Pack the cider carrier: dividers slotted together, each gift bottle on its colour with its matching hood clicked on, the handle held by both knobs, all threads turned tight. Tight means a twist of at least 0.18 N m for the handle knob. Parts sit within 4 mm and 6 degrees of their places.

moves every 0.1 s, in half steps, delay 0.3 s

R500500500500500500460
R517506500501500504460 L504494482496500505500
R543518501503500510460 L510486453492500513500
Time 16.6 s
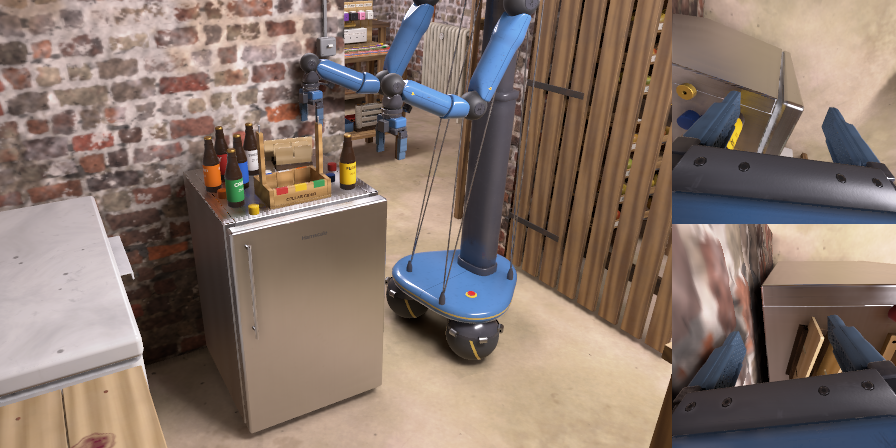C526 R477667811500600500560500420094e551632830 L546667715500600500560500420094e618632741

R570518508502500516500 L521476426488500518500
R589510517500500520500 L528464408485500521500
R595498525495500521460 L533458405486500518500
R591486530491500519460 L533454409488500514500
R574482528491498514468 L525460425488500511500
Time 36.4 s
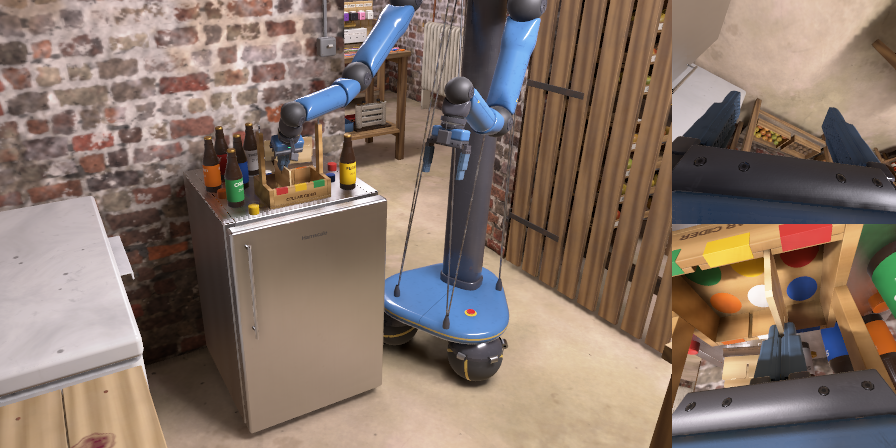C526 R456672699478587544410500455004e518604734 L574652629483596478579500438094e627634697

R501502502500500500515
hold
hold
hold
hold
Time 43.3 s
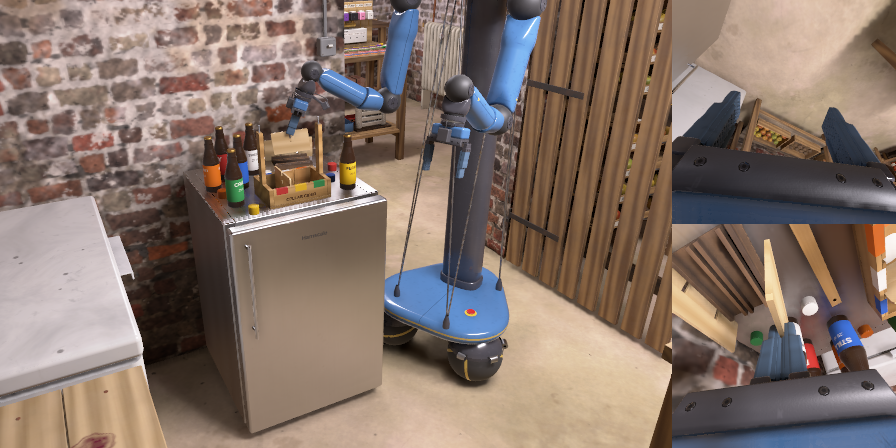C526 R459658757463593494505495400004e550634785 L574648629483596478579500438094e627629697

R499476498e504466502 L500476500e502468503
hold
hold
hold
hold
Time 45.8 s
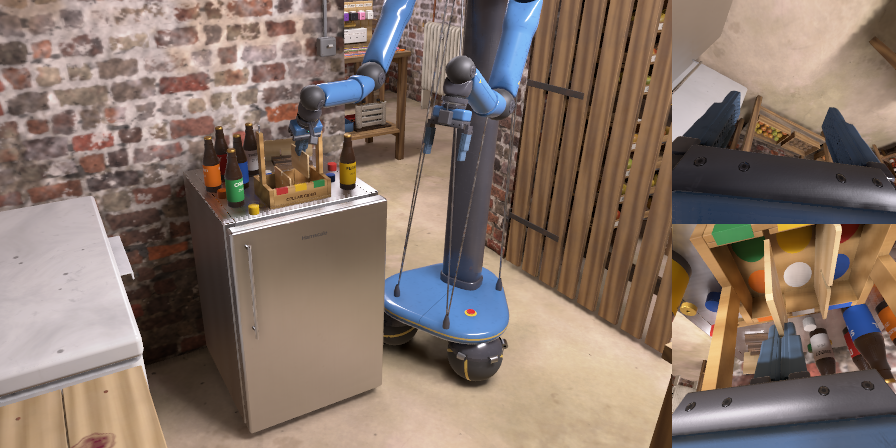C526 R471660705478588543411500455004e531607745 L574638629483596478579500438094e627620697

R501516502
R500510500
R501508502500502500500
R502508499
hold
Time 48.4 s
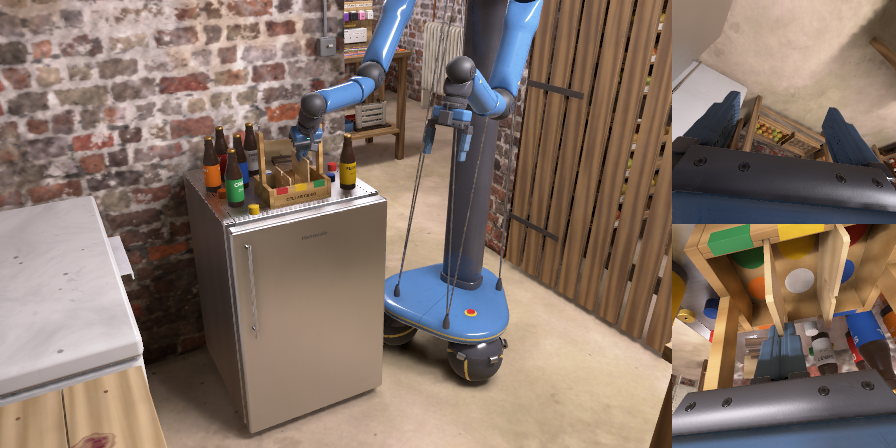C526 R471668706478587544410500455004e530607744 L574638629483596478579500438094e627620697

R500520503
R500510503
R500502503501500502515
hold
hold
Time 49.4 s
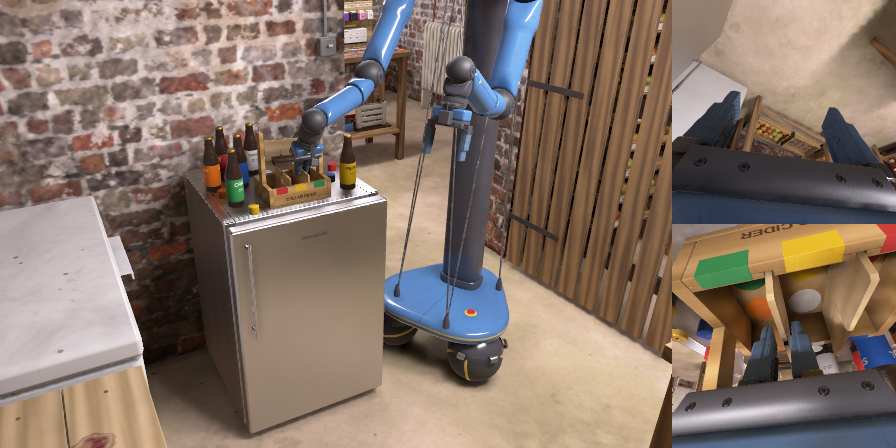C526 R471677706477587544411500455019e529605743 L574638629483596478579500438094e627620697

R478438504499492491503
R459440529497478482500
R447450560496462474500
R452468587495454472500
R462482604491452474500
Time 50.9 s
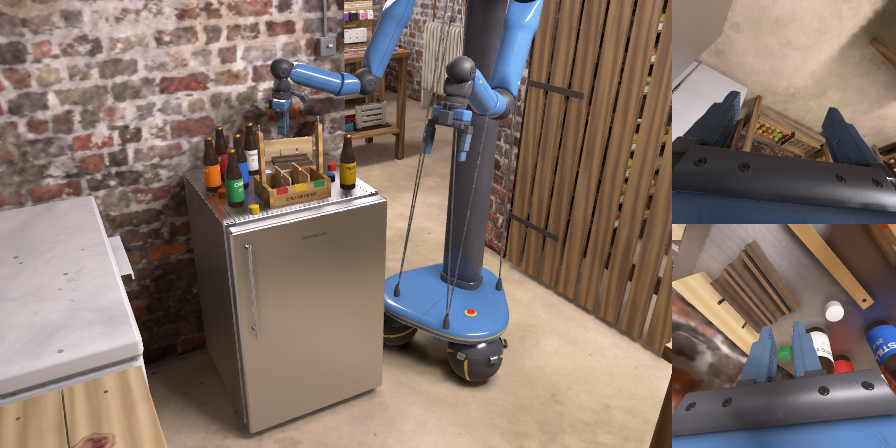C526 R453659764500599512489512401022e528619781 L574638629483596478579500438094e627620697

R500538569492470486500
R501538539496484491500
R502524516499492496500
hold
hold
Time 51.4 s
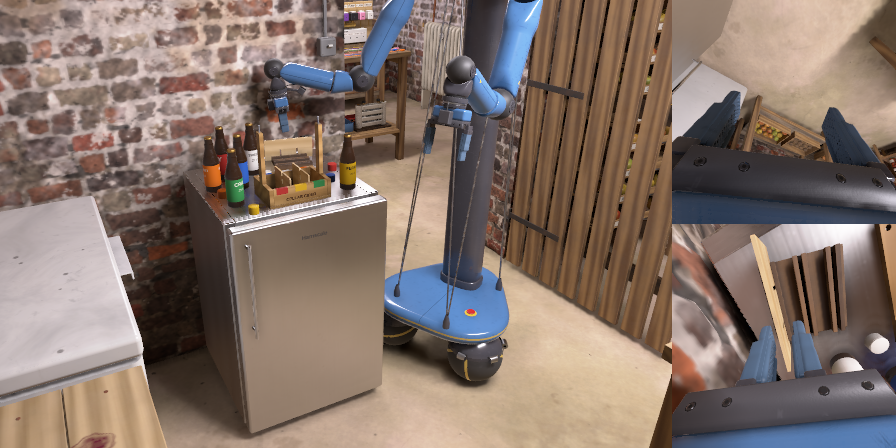C526 R453668789514599504524501403022e524618789 L574638629483596478579500438094e627620697

hold
R501500502
hold
hold
hold
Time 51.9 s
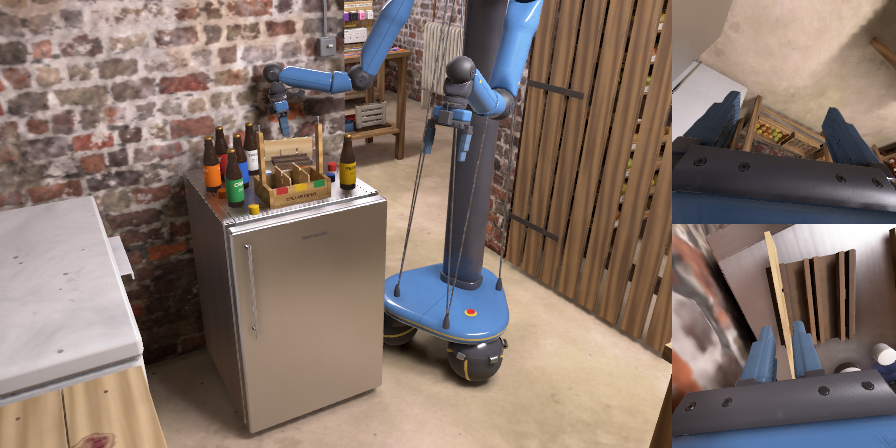C526 R453670790514599504526500404022e524618789 L574638629483596478579500438094e627620697

hold
R500518500
R502534499
R502538499
R500534500498502501500
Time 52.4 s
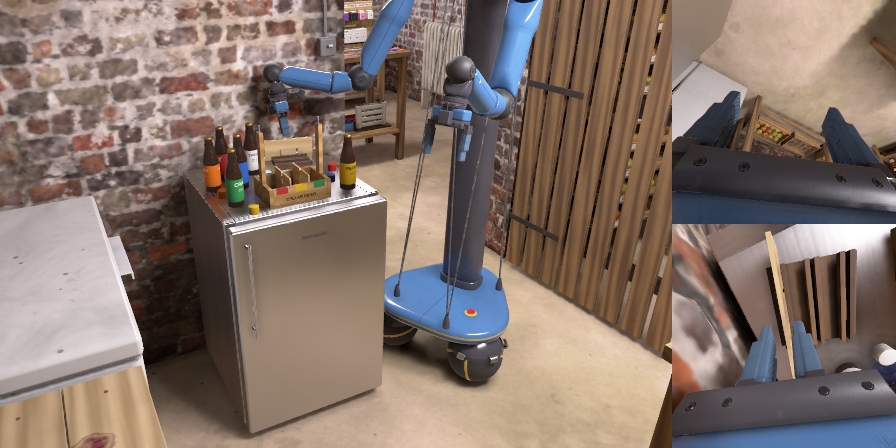C526 R453672790514599504526500404022e524618789 L574638629483596478579500438094e627620697

R500522500
R500512500500500500478
R500506500
hold
hold
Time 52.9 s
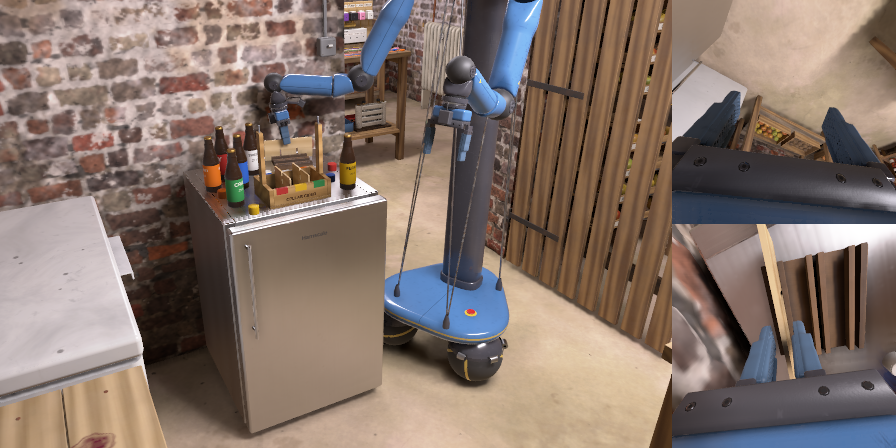C526 R453680790514599504526500403022e524618789 L574638629483596478579500438094e627620697

hold
hold
R500496500
R500482500
R500466500
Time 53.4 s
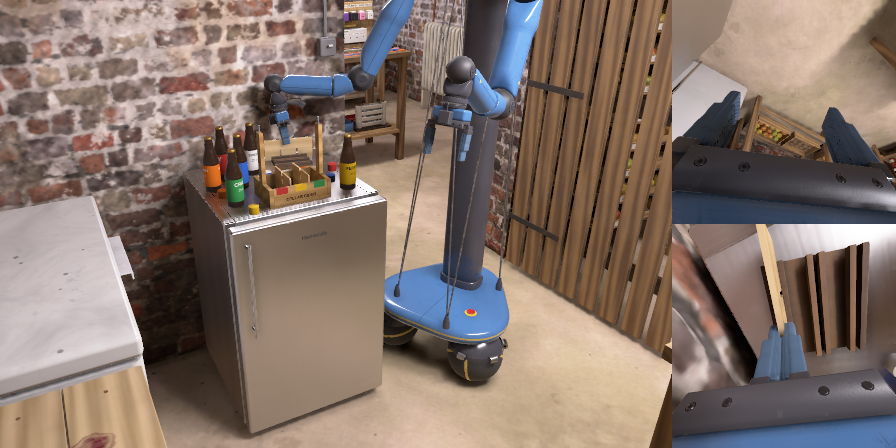C526 R453680790514599504526500403004e524618789 L574638629483596478579500438094e627620697

R502454496
R504450485498500501500
R509454451498504504500
R516462417498506504500
R518474396498508504500
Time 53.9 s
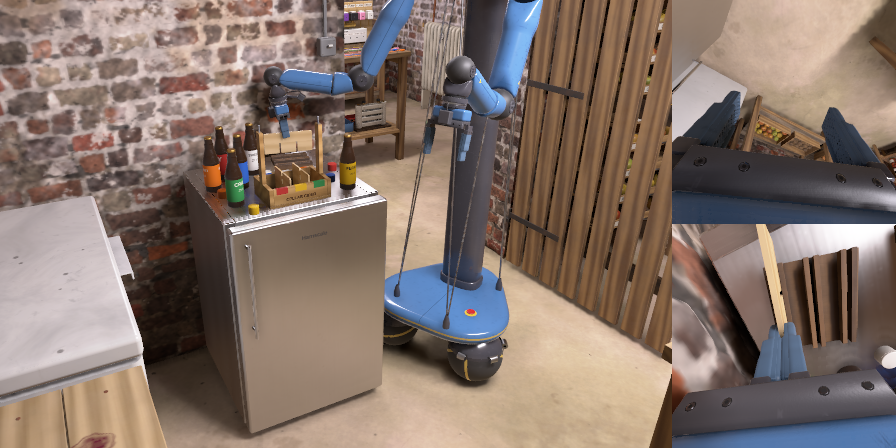C526 R453672789514599504526500403004e525618789 L574638629483596478579500438094e627620697

R516484389497508502500
R508486388497508502500
R499482390497510502500
R492478390497510500500
R488472391498508497500
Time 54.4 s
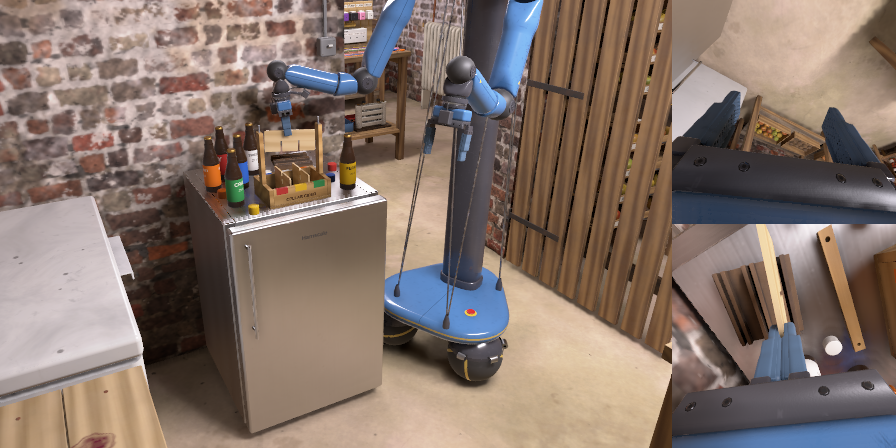C526 R457663760510599501519499402004e527618780 L574638629483596478579500438094e627620697

R486470392499508496500
R489470392500510497500
R492472390499508498500
R499478390499506498500
R517488397502506499500
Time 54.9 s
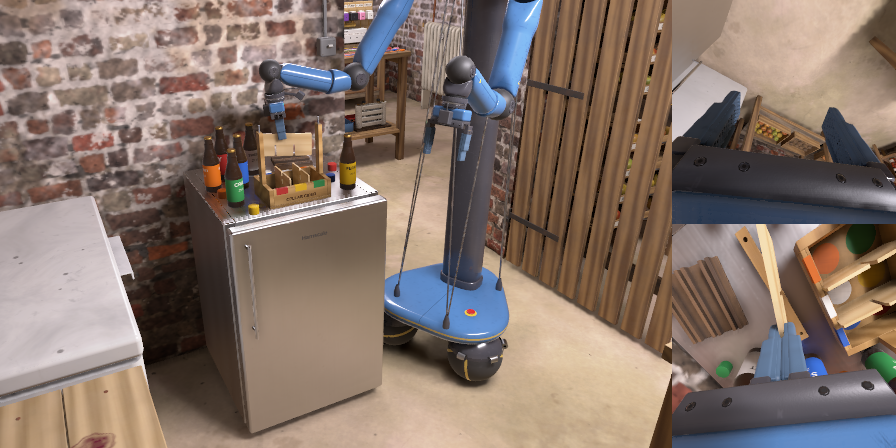C526 R454656730512599500510499400004e517610766 L574638629483596478579500438094e627620697

R530500409502504499500
R538508436
R537510463500498497500
R524506485
R506500498500500500500
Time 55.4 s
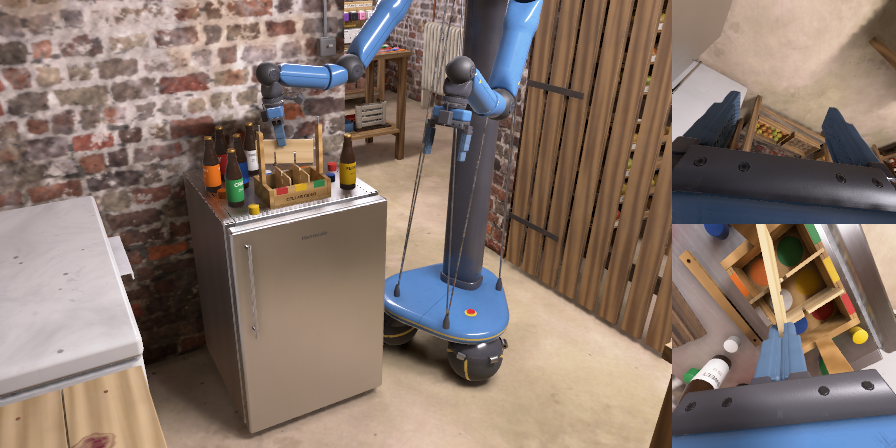C526 R458654705514599501505500400004e513602753 L574639629483596478579500438094e627620697

hold
R500500500
hold
hold
hold
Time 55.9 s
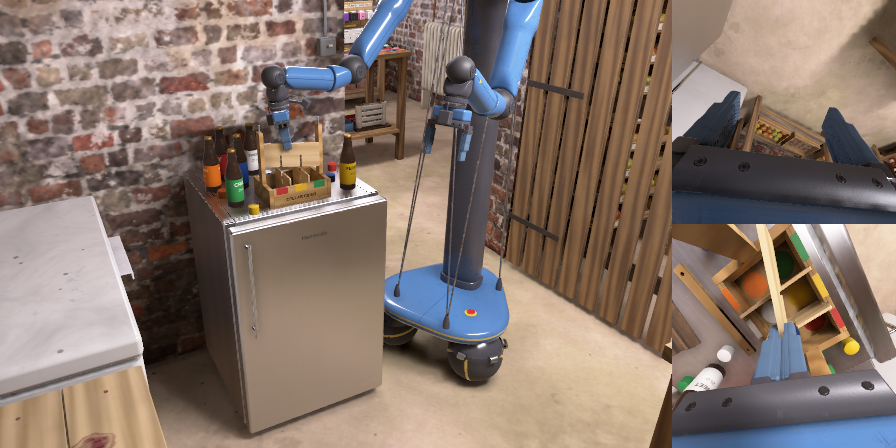C526 R462655702515599501506500400004e515602751 L574638629483596478579500438094e627620697

R500496497
hold
hold
hold
R502504503500484500500
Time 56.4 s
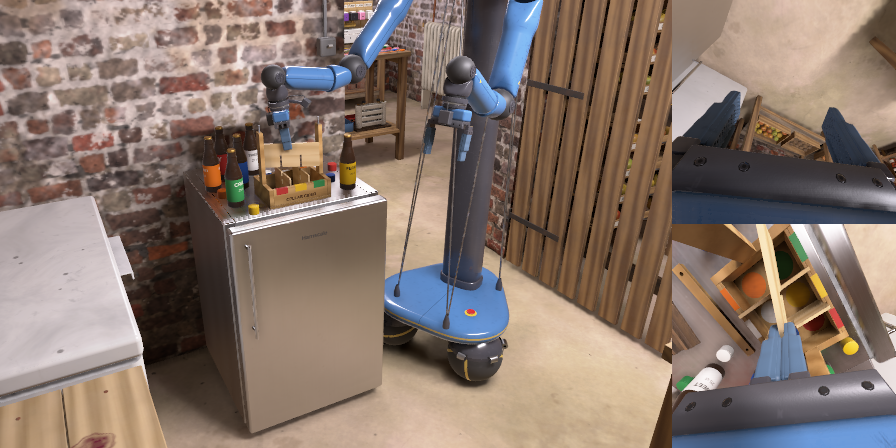C526 R462655701515599501506500400004e515602751 L574638629483596478579500438094e627620697

R502508503500470500500
R503508500500466500500
R502506499500468500500
R500504500500472500500
R500504500500476500500
R502506499500482500500
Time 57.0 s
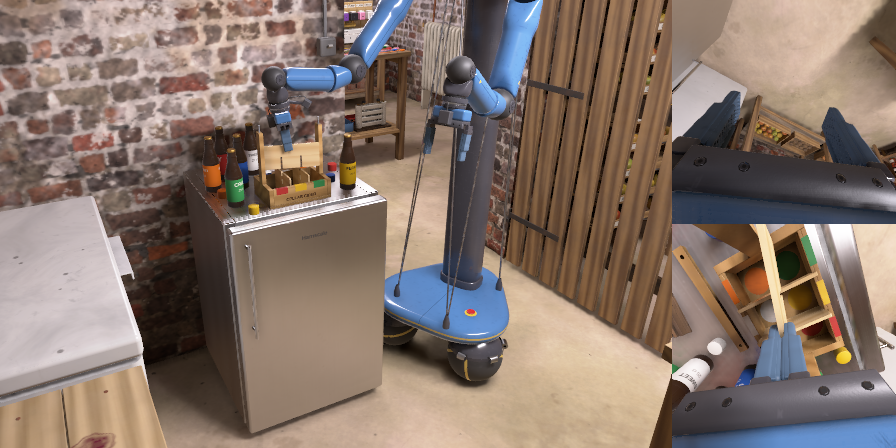C526 R462657701514599504524500403004e515602750 L574638629483596478579500438094e627620697

R500508500500486500500
R501512502
R501516502
R501512502
hold
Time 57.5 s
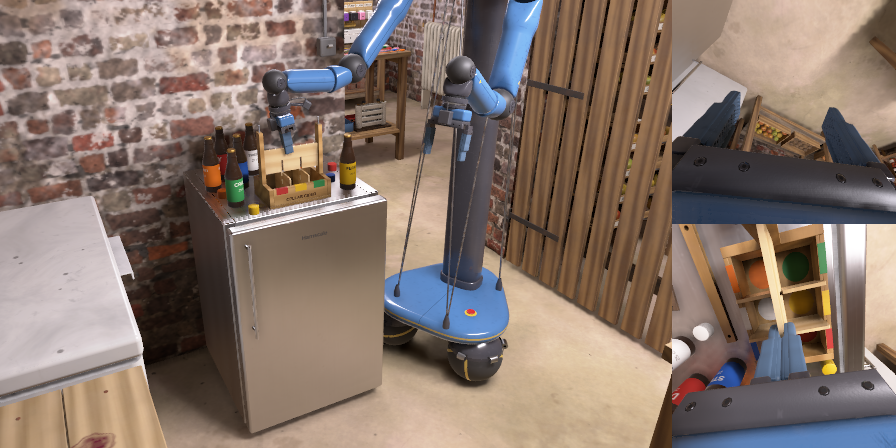C526 R462659701513599507545500410004e515601749 L574638629483596478579500438094e627620697

hold
hold
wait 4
R503522500
R503544500
R503554500
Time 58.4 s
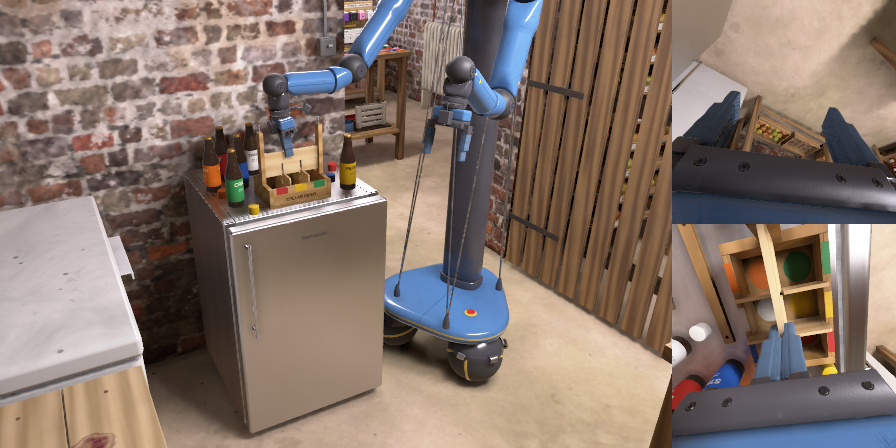C526 R462661701513599507544500410004e515601749 L574638629483596478579500438094e627620697

R503554500
R503548500
R503538500
R503526500
R503516500
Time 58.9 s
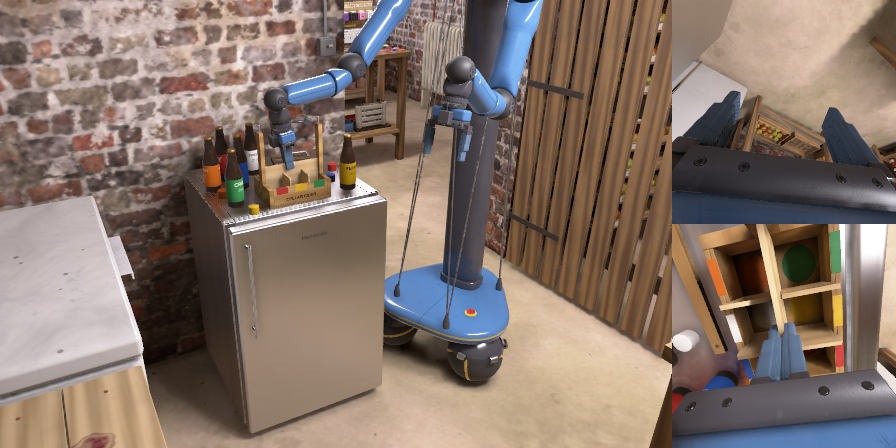C526 R462675701513599507544500410004e514600748 L574638629483596478579500438094e627620697

R501508502
R501502502500500500515
hold
hold
hold
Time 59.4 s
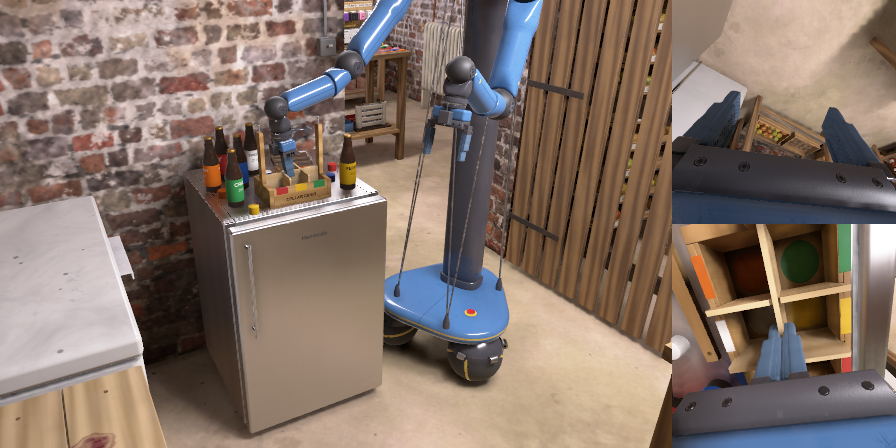C526 R462679701513599507544500410004e513598747 L574638629483596478579500438094e627620697

hold
hold
R500496500
R500478500
R500460500
R494444505500500503500
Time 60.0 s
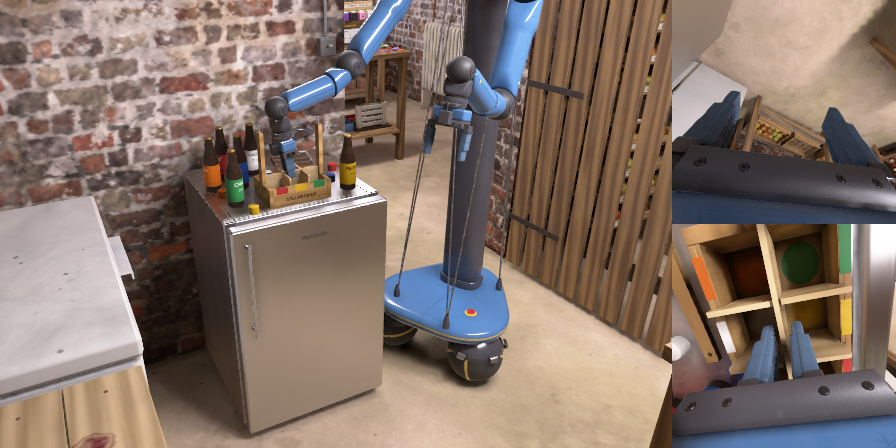C526 R463679701513599507544500410019e513598747 L574638629483596478579500438094e627620697

R484434512498500504525
R461428528496504508500
R438428544493506515500
R423434553493506517500
R413444558494506519500
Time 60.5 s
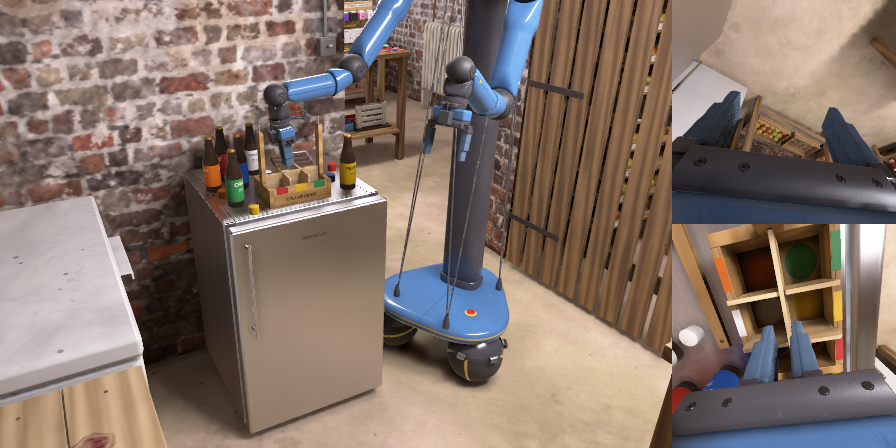C526 R461667702511599506544500410019e515602750 L574638629483596478579500438094e627620697

R409452558492506520500
R407456560492506520500
R408458561492508520500
R406460561492508520500
R404466562492506523500
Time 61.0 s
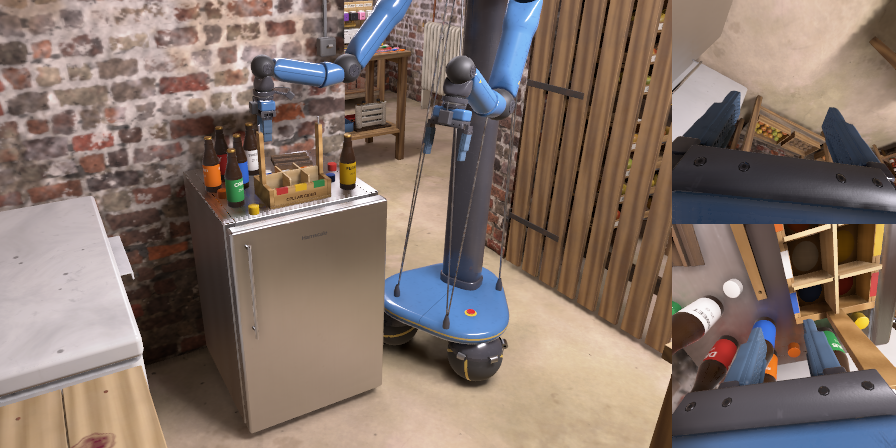C526 R439650717495600498539501408044e510602758 L574638629483596478579500438094e627620697

R404472565492506523500
R407486562492506520500
R412498556492506520500
R436518541495504516500
R463530524495504511500
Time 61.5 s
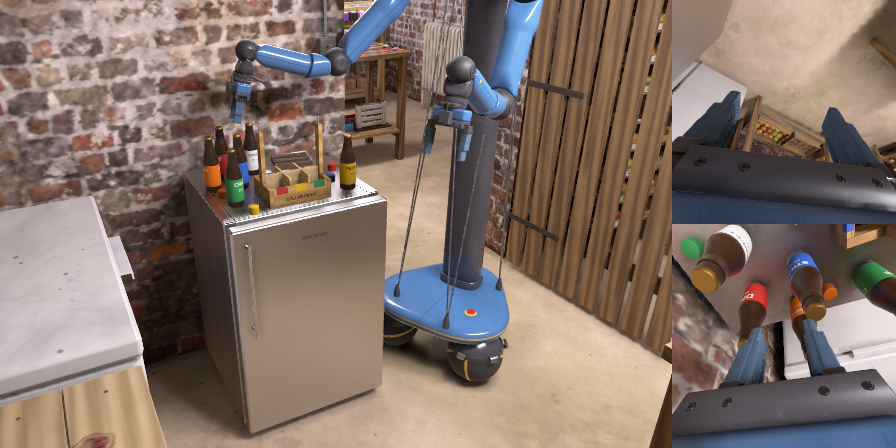C526 R413640734475596492533501405044e501598767 L574638629483596478579500438094e627620697

R485522511
hold
hold
hold
hold
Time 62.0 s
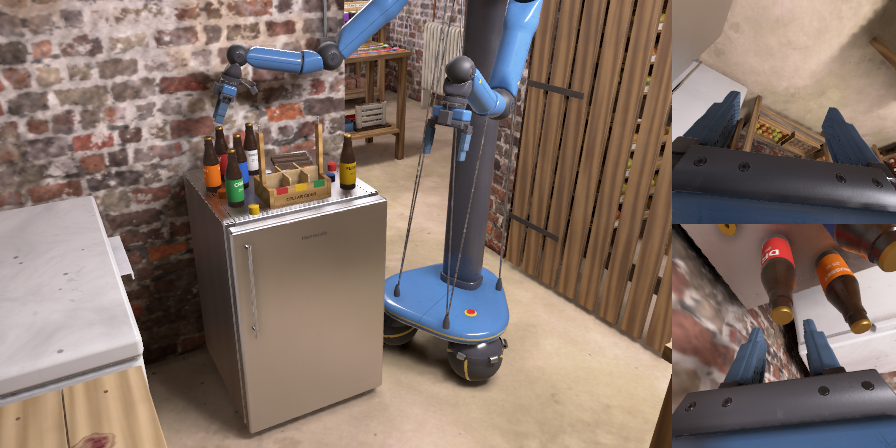C526 R398644745463592489529500404044e497595772 L574638629483596478579500438094e627620697

hold
hold
R499500498
hold
hold
hold
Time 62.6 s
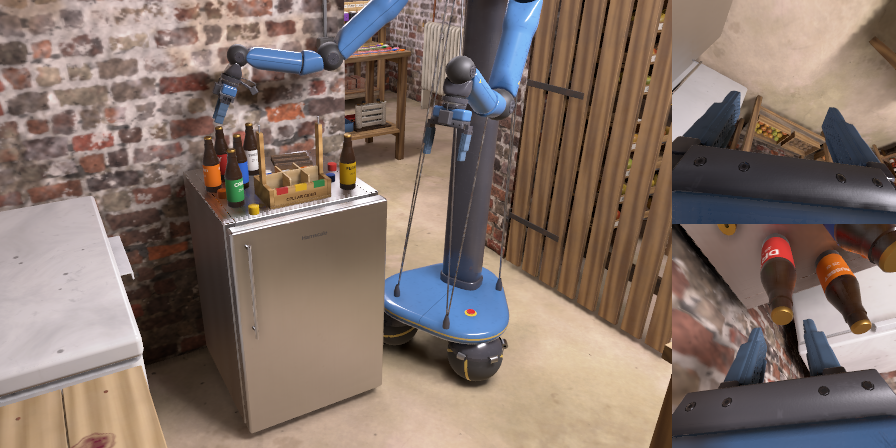C526 R398644744463592489529500404044e497595772 L574638629483596478579500438094e627620697

R500516500
R500532503
R500536503
R500530500
R500520500
R500510500501500502460
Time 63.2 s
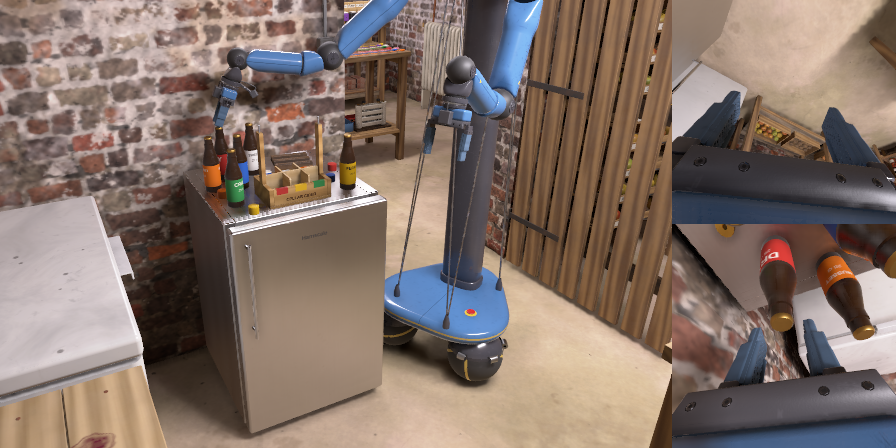C526 R398647744463592489529500404044e496595772 L574638629483596478579500438094e627620697

R501504502501500502460
R503500500500500500460
R500498500500500500463
hold
hold
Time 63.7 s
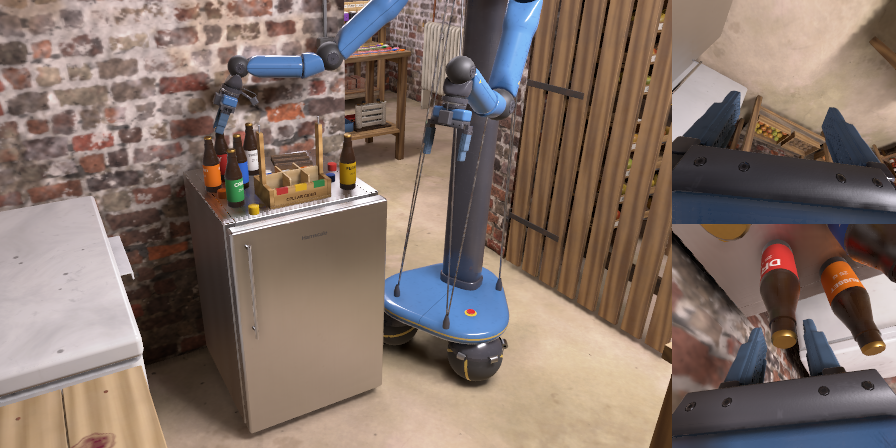C526 R397653745462592489529501404030e497595772 L574638629483596478579500438094e627620697

R500496500
R500482500
R502462499
R509438496
R521420492
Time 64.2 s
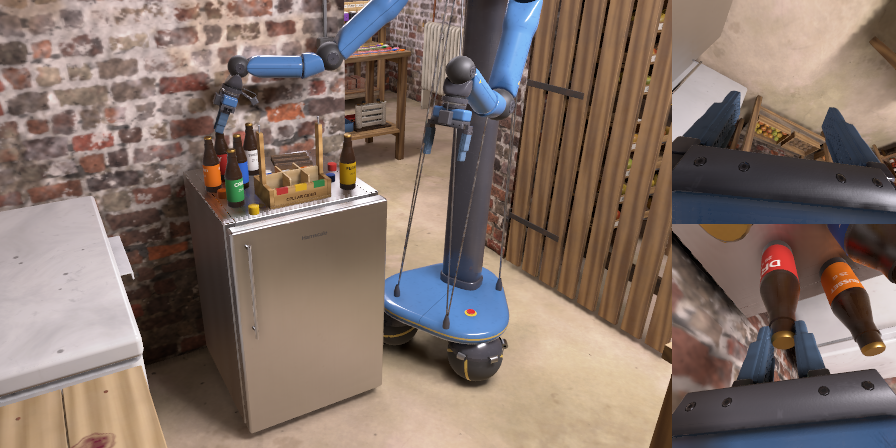C526 R397652745463592489529501404026e497595772 L574639629483596478579500438094e627620697

R540408484503498500500
R557404476
R571410468506500501500
R580422464507500500500
R589438456506500498500
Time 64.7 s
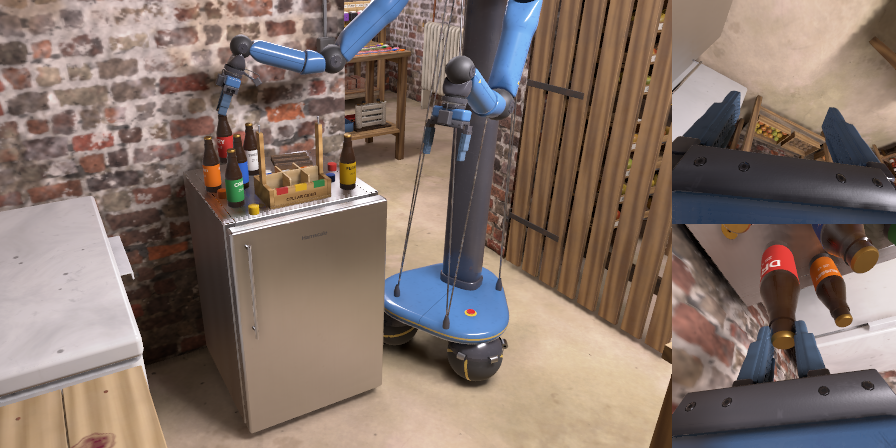C526 R404633742463593490530502405026e499597771 L574638629483596478579500438094e627620697

R593454448503500498500
R589468436500500497500
R585480424498500497500
R580490413496500498500
R574498407496500498500
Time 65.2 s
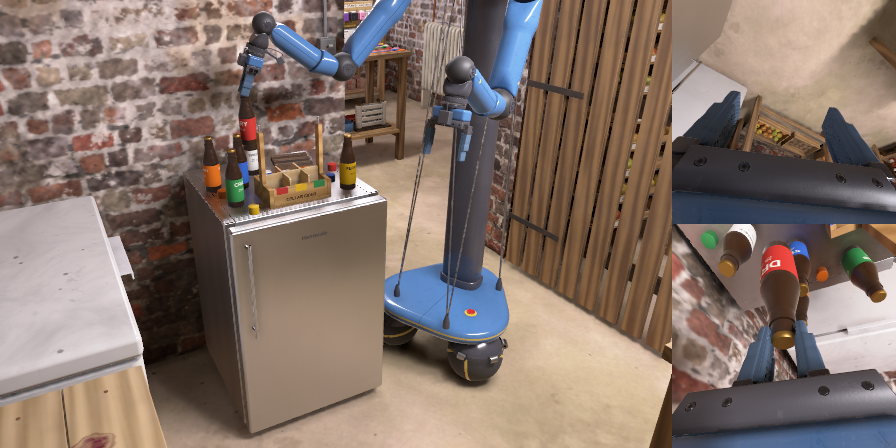C526 R429616727465594495530506405026e509603762 L574638629483596478579500438094e627620697

R570504405494500499500
R564510404
R549524408497500502500
R534534414495500504500
R516540439496500505500
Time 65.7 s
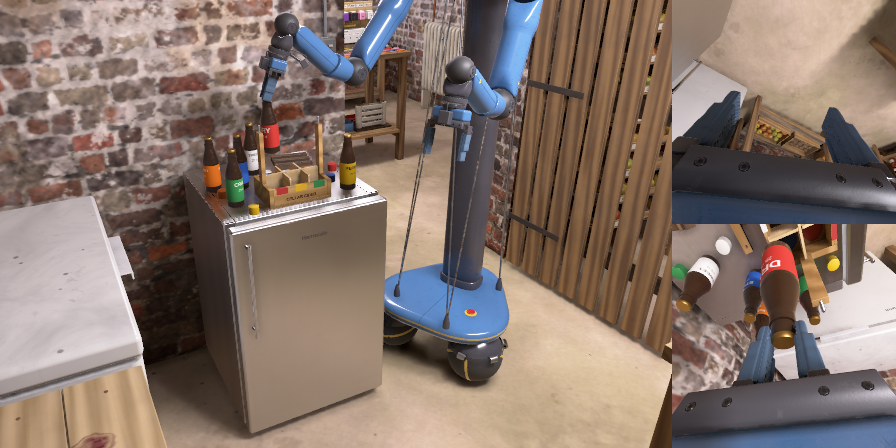C526 R448617702467594491529502404026e519605751 L574638629483596478579500438094e627620697

R500538466496500505500
R498522487
R500504500
R501496504501500502500
hold
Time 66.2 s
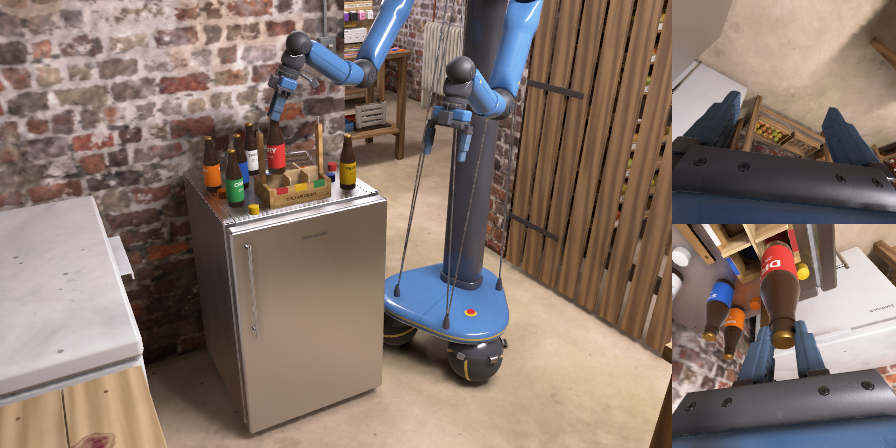C526 R452627687463592488529500404026e524605747 L574639629483596478579500438094e627620697

hold
hold
hold
hold
R500494503
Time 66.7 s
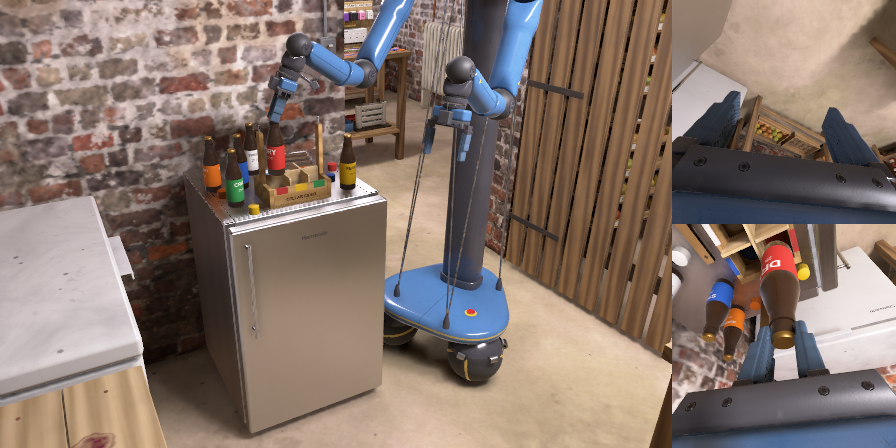C526 R452627687462592489529500404026e524605747 L574639629483596478579500438094e627620697

hold
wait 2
R503502500
R503508500
R503512500
R503512500
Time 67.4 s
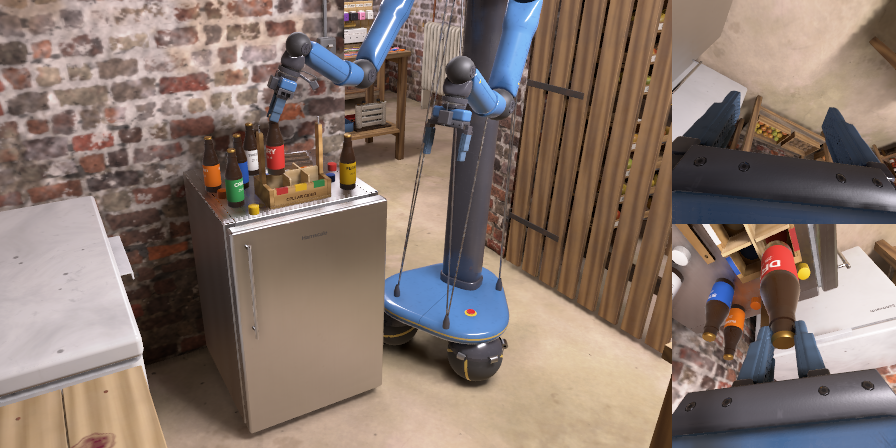C526 R452627687463592489529500404026e524605747 L574638629483596478579500438094e627620697

R503514500
R503514500
hold
R501498502
hold
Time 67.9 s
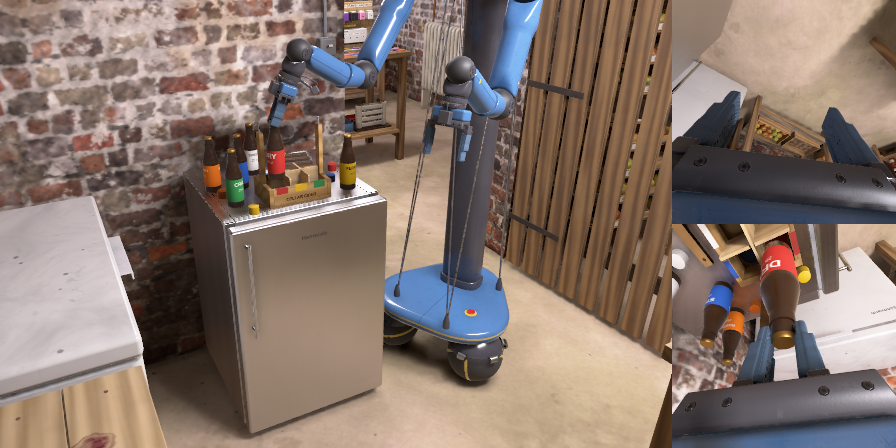C526 R452632687462592489529500404026e525607748 L574638629483596478579500438094e627620697

hold
R501518502
R501542502
R501552502
R501548502
R501542502
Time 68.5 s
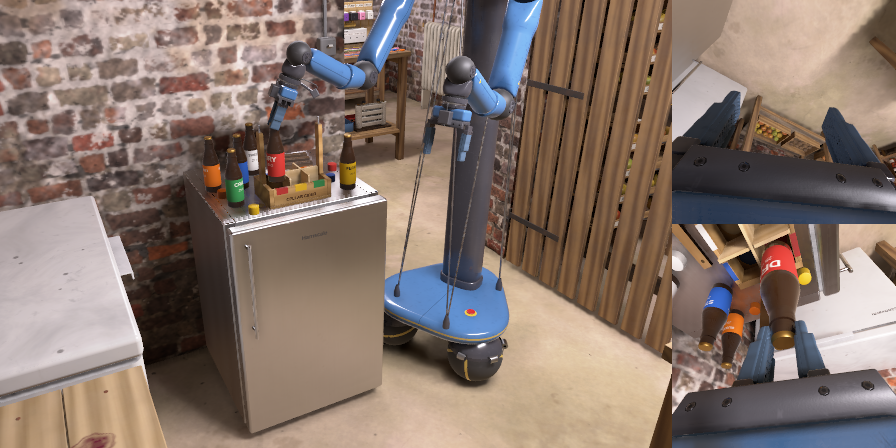C526 R452634687462592489529500404026e525607749 L574638629483596478579500438094e627620697

R503534500
R503522500
R503512500
R501502502
R501500502500500500510
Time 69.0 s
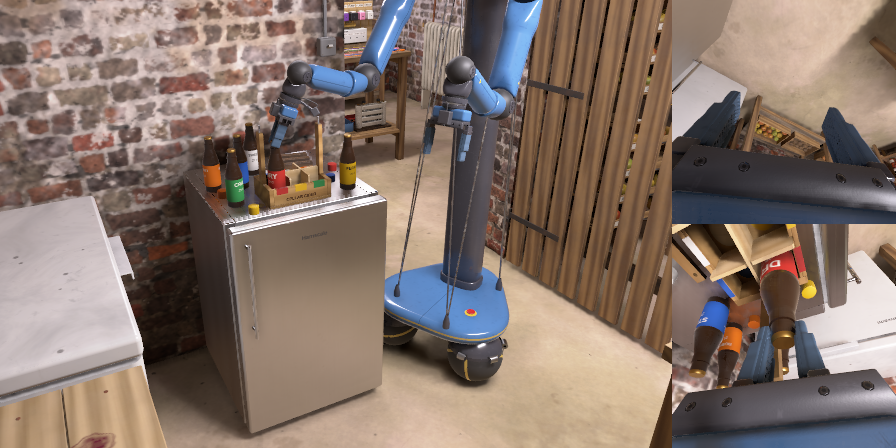C526 R452649687462592489529500404026e528610751 L574639629483596478579500438094e627620697

R501498502
hold
hold
R501496502
R501480502
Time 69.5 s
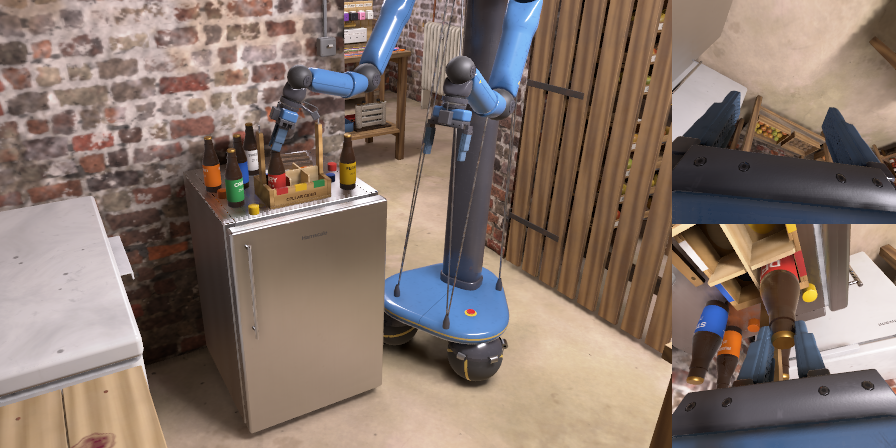C526 R452650687462592489529500404032e527610751 L574638629483596478579500438094e627620697

R498458501500500500508
R492438506498500501500
R482428516497500502500
R457424529496498505500
R429428539494496509500
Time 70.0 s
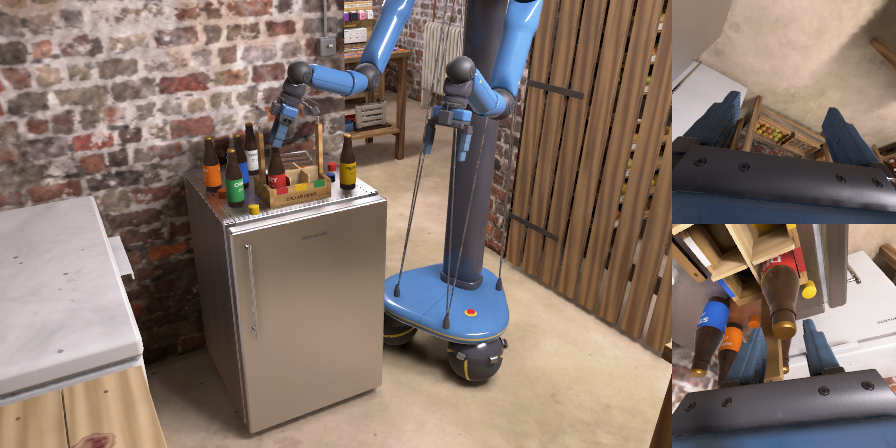C526 R452645687462592489529500404044e527609751 L574638629483596478579500438094e627620697

R408450544492496513500
R395476546493496515500
R391496547496496515500
R392510548496496515500
R394522547496496515500
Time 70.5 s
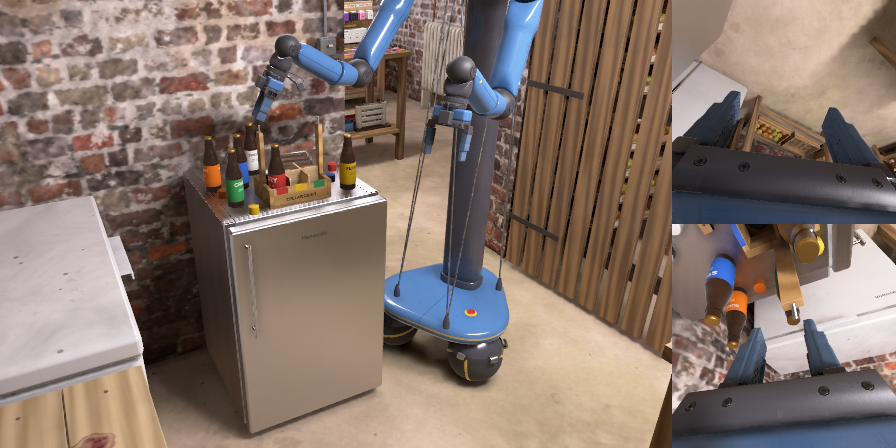C526 R434626697455588483532498405044e517605754 L574638629483596478579500438094e627620697

R397532545496496515500
R407544542495496514500
R418554540497498512500
R442554529499498508500
R467546516499500506500
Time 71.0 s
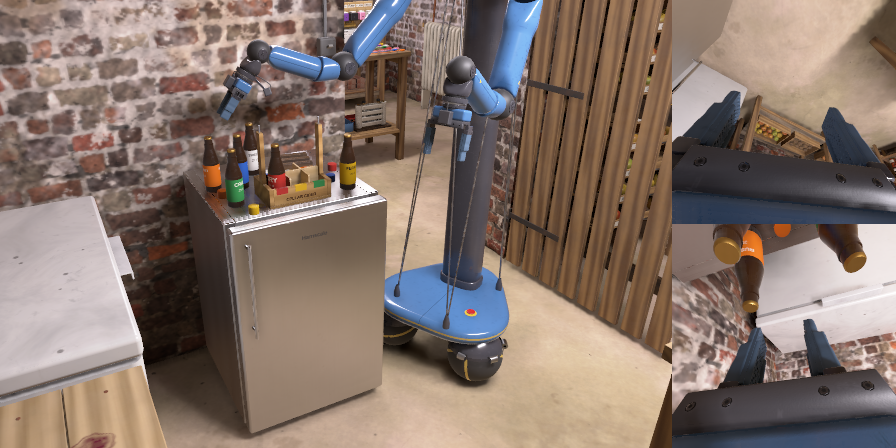C526 R407631709445581478536499407044e507600759 L574638629483596478579500438094e627620697

R489528505
R500508500
hold
hold
hold
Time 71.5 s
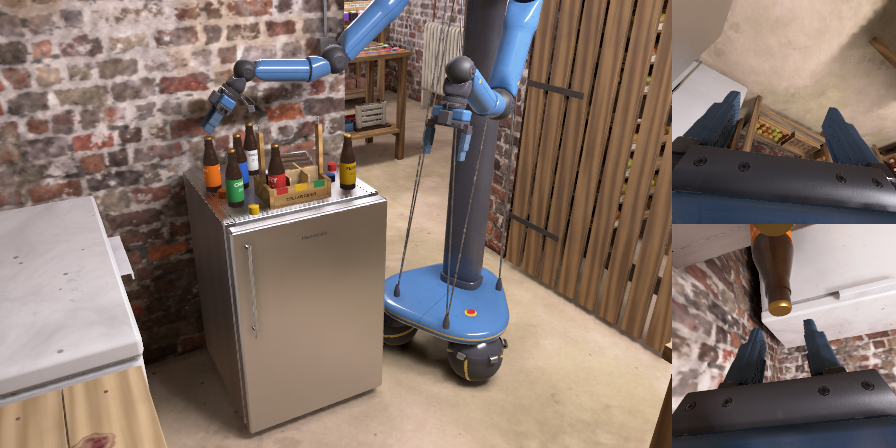C526 R393643716440577476537500407044e501596762 L574638629483596478579500438094e627620697

hold
hold
R500502500
hold
hold
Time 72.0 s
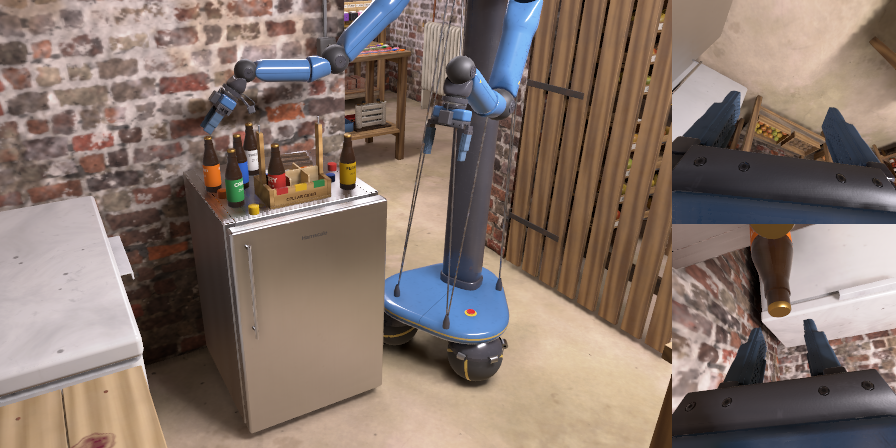C526 R393643716440577476537500407044e501596762 L574638629483596478579500438094e627620697

R500498500
hold
R500508500
R501524502501498502500
R501532502
R501532502
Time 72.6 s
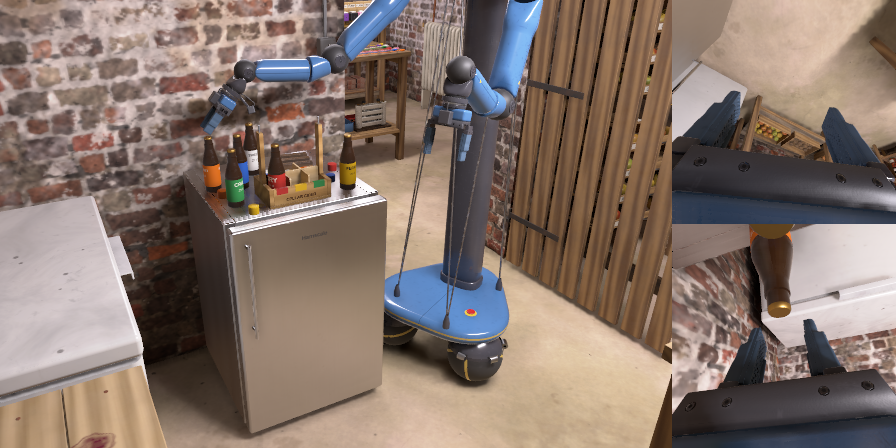C526 R393643715440577476537500407044e501595762 L574638629483596478579500438094e627620697

R500522500
R500514500
R500508500498500501460
R501502502498500501460
R501500502500500500460
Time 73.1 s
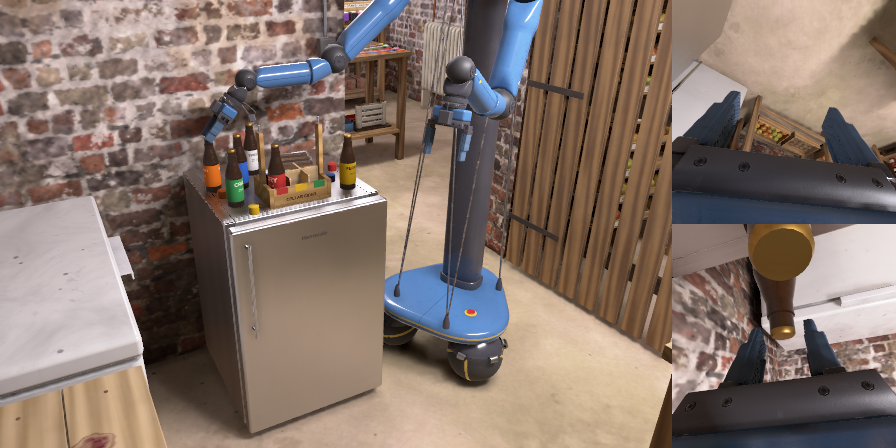C526 R393651716440576476537500407044e500595762 L574638629483596478579500438094e627620697

hold
R502498499500500500470
hold
R500490500
R500472500
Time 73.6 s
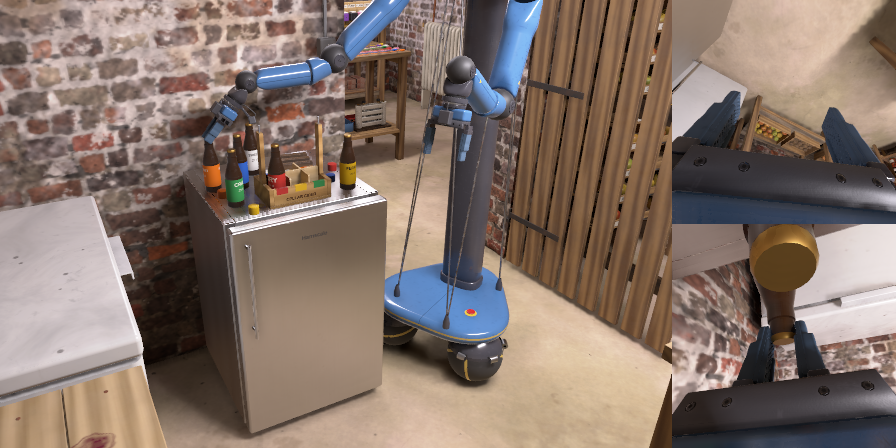C526 R393652716440576476537500407026e501595762 L574638629483596478579500438094e627620697

R506448495498496501500
R521430485497490502500
R543418474494480505500
R569414462489468505500
R591424462491460504500
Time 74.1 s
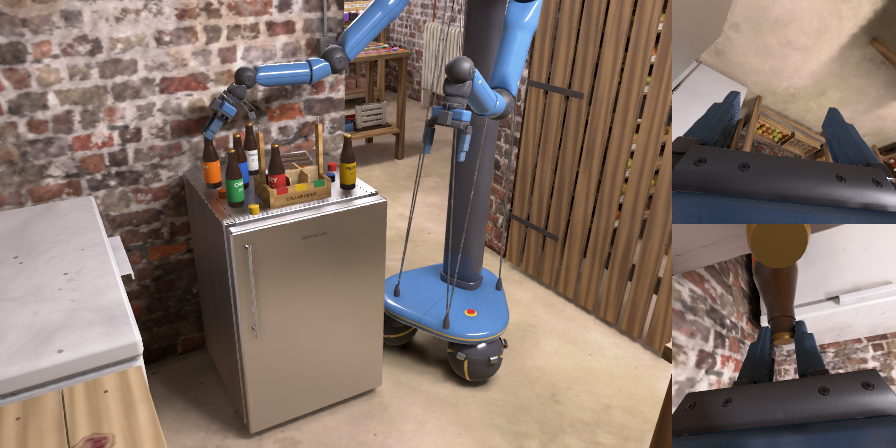C526 R394645715441576474540500408026e503598763 L574639629483596478579500438094e627620697

R604438469494456505500
R613450482496454505500
R616460497501452504500
R619466508502452503500
R621472514504454502500
